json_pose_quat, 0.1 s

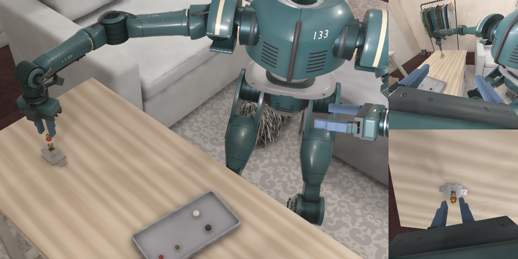R 390 -662 112, 0 0 -100, 12 99 0, 28. L 378 102 335, -20 -95 -24, -90 28 -33, 110. Base. Camera 1274 7 1119, -69 -18 -70, -25 97 0
{"right": {"position": [0.390, -0.662, 0.112], "rotation": [0.002, -0.058, -0.998, 0.000], "gripper": 0.028}, "left": {"position": [0.378, 0.102, 0.335], "rotation": [0.404, 0.381, -0.690, 0.464], "gripper": 0.110}, "base": [0.000, 0.000, 0.000]}

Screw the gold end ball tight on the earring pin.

{"right": {"position": [0.383, -0.652, 0.151], "rotation": [0.003, 0.000, -1.000, 0.000], "gripper": 0.050}, "left": {"position": [0.377, 0.102, 0.335]}}
